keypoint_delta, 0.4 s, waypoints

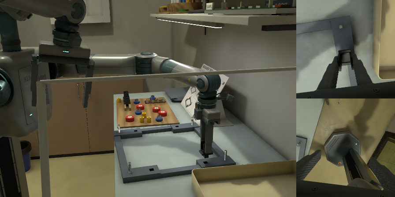R -257 239 777, -20 98 3, -91 -18 -36, 128. L 207 504 994, 0 100 0, 20 0 -98, 33. Base. Camera 594, -1 29 96, 100 3 0

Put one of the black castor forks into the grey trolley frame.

R500500500500500501500500501 L501500503493500533506500468 B500500500
